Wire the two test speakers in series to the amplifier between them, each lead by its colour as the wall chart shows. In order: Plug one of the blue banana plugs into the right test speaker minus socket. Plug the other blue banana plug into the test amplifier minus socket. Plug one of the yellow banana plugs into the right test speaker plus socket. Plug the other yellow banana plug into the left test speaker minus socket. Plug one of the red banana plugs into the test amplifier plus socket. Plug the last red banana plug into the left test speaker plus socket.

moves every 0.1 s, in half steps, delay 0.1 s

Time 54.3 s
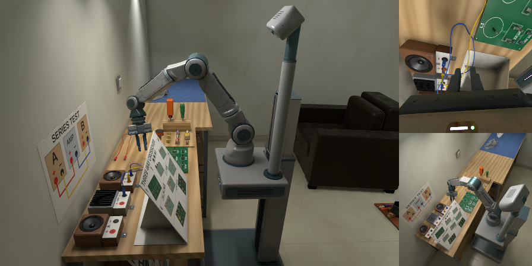C524 R433655539513594469593499537019e499555546

R515478628546504513500
R506486630546504513500
R497492632546504514531
R487498633548504515500
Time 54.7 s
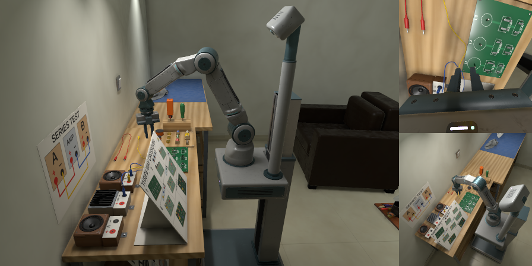C524 R436651566503600501594497533019e508549546

R479504631548504513500e478512482
R470512627548504513500e459524476
R461520622548504515500e443536472
R452528617548504515500e424552465
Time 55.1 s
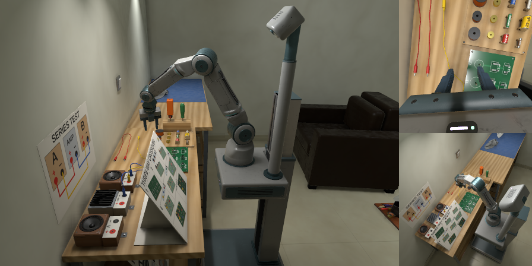C524 R432651594493594534596497529050e504551544

R443532611548502515500e409572455
R435540603548502515500e397596445
R431548593546502514500e392624440
R429558580542502513500
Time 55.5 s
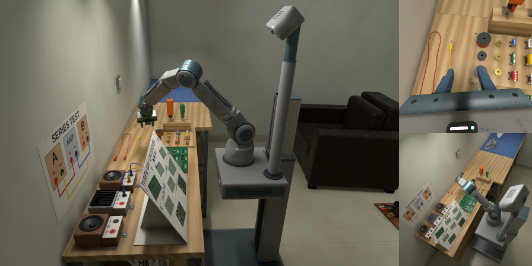C524 R421658617485577562597498525050e487565536

R428566566534502511500
R437570547523500508500
R450570532512500503500
R465556513
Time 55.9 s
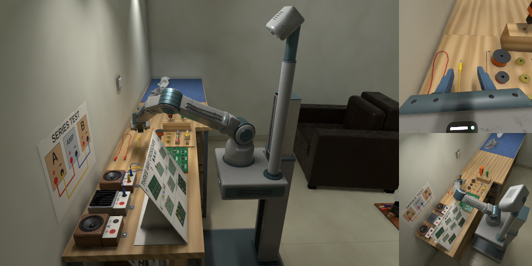C524 R407672632482559579597500523050e468593530

R479538503
R492518500501498502500
hold
hold
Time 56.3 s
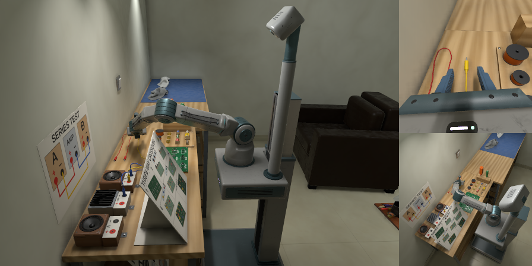C524 R402680634482557580597500522050e463603532

hold
R500500500500500500478
R499502504500502500500
R498504508498502499500
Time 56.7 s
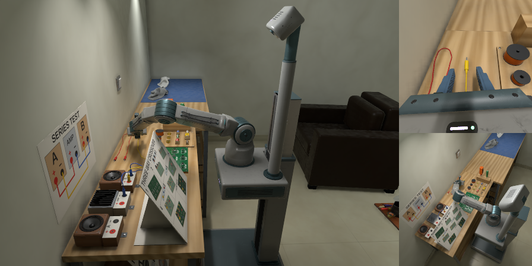C524 R402680634481557580597500523030e463603531

R499506512496502499500
R499504512498502499500
R499504510498502499500
R498506508498502499500
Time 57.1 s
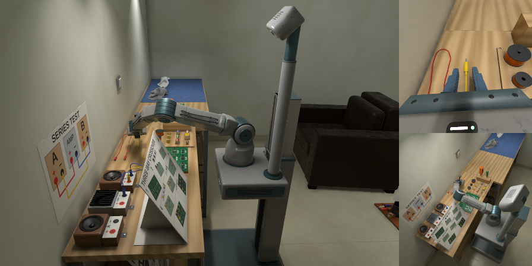C524 R401681636483558579598500521028e463603534

R499504512498504499500
R499504512498504499500
R499504510498502499500
R500506508498502499500
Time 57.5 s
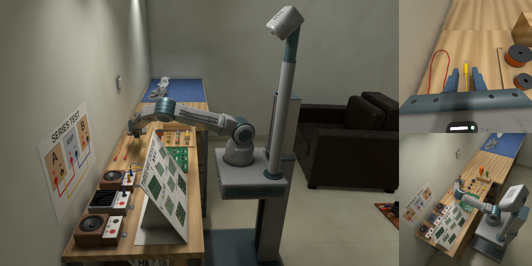C524 R401682638485560579598500519028e462604538

R499508510498502499500
R497508510496502499500
R499506510
R499506510498502499500
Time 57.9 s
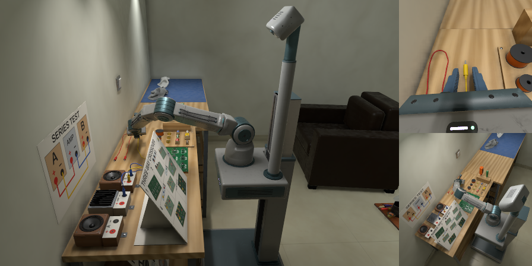C524 R401684640486561578598500517028e462604541

R500508508498502499500
R498508506498502499500
R498508506
R498510506500502500500
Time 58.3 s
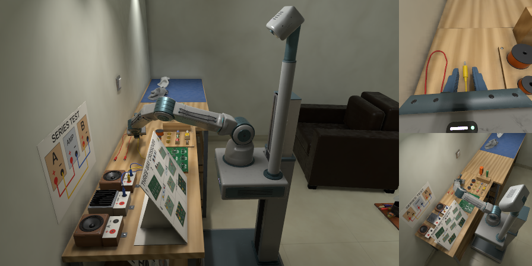C524 R401685642488562577599500516028e461605544

R499512504
R501512504498502499500
R501510504
R499510502
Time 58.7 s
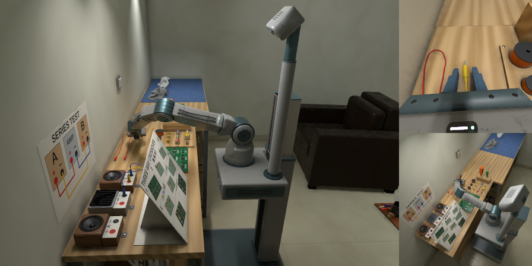C524 R400688643489563577599499515028e460607545

R500512500
R500512500
R500512500
R500512500
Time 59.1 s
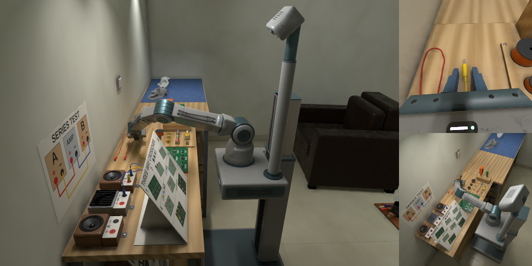C524 R400690643489563577599499515028e460608546

R500500500
hold
hold
hold
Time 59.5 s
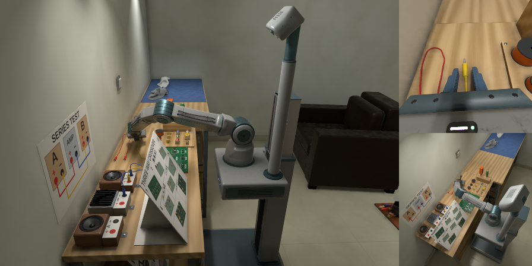C524 R400690643489563577599500515028e460609546

hold
hold
R500500500500500500472
hold
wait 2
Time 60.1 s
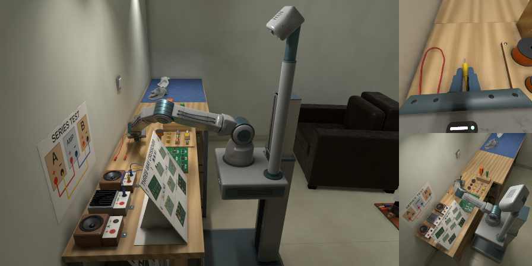C524 R400690643489563577599500515011e460609546

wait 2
R501486498
R502470494
R501448473
R502434447
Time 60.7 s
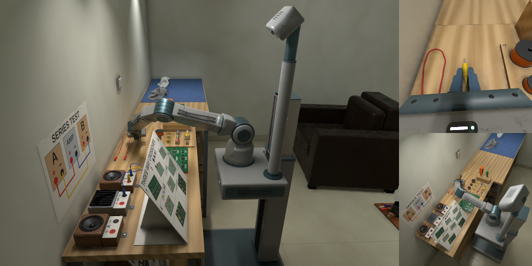C524 R400687643489563577599500515011e460606545

R502432416498500499500
R506440394494500498500
R507452384486498496500
R506462377479498494500e546428469
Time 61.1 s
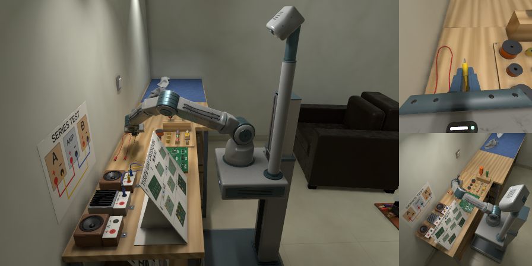C524 R401674626488564576599500515011e467593535

R507472374471498492500e545432485
R506478369468496489500e544436497
R509480368466496489500e543444503
R509482368465496491500e538452506
